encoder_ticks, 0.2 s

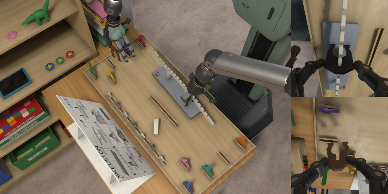R joints 115 50 -122 89 -68 12 27, 612 -359 151, 17 6 -98, -20 98 2, 30, tips 0 -29 145, 23 96 134, 0 20 146, -23 96 135. L joints 110 24 -115 110 -58 11 -6, 484 38 115, 1 -19 -98, 100 -5 2, 52, tips 0 36 145, 23 -78 144, 0 -34 147, -23 -79 144. Torso joints 683. Base. Camera 971 438 1258, -25 -40 -88, -79 61 -5
3358,2621,656,3064,1279,2188,2356,30,0,-29,145,23,96,134,0,20,146,-23,96,135,3294,2320,744,3298,1392,2179,1975,52,0,36,145,23,-78,144,0,-34,147,-23,-79,144,683,0,0,2048

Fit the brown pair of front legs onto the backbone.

3408,2626,653,3144,1267,2222,2248,16,0,-16,141,23,89,139,0,0,139,-23,89,139,3298,2321,746,3299,1389,2183,1975,57,0,40,145,23,-84,142,0,-38,147,-23,-84,142,684,0,0,2048
